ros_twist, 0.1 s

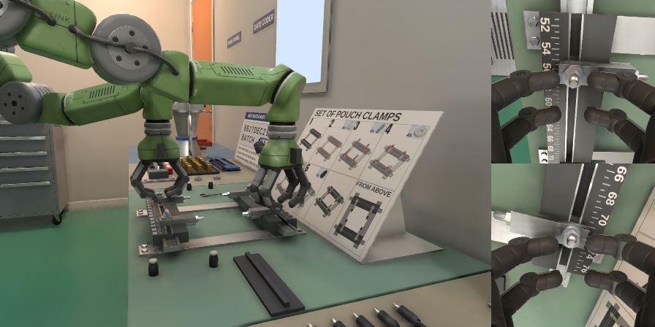R 621 -100 56, 0 0 -100, 96 27 0, 22, tips 18 -19 131, 18 19 130, -18 18 130, -18 -18 130. L 386 60 54, 0 0 -100, 100 2 0, 22, tips 19 19 131, 18 -19 131, -18 -18 131, -18 19 131. Base. Camera 323 -712 273, 33 93 -18, 94 -34 1

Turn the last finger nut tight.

right_twist: {linear: {x: 0.026, y: 0.021, z: 0.000}, angular: {x: 0.00, y: 0.01, z: 2.04}}
right_gripper: {position: 0.022}
right_thumb: {thumb_x: 0.000, thumb_y: 0.000, thumb_z: 0.000}
right_index: {index_x: 0.000, index_y: 0.000, index_z: 0.000}
right_middle: {middle_x: 0.000, middle_y: 0.000, middle_z: 0.000}
right_ring: {ring_x: 0.000, ring_y: 0.000, ring_z: 0.000}
left_twist: {linear: {x: 0.035, y: 0.012, z: 0.000}, angular: {x: 0.00, y: 0.00, z: 2.04}}
left_gripper: {position: 0.022}
left_thumb: {thumb_x: 0.000, thumb_y: 0.000, thumb_z: 0.000}
left_index: {index_x: 0.000, index_y: 0.000, index_z: 0.000}
left_middle: {middle_x: 0.000, middle_y: 0.000, middle_z: 0.000}
left_ring: {ring_x: 0.000, ring_y: 0.000, ring_z: 0.000}
cmd_vel: {linear: {x: 0.000, y: 0.000}, angular: {z: 0.00}}
